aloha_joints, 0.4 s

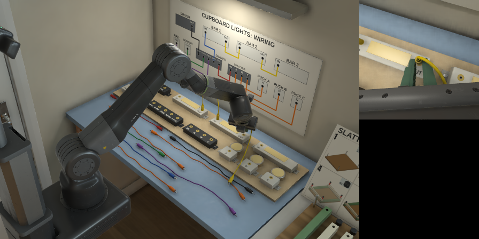R joints 16 60 59 34 38 -62, 759 -176 79, 52 21 -83, 38 -92 0, 11. Torso joints 503. Camera -469 -955 1233, 57 54 -61, 69 -72 1
[0.279, 1.056, 1.028, 0.600, 0.662, -1.078, 0.10, 0.503]

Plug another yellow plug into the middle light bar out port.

[0.277, 1.065, 1.020, 0.586, 0.671, -1.061, 0.00, 0.503]
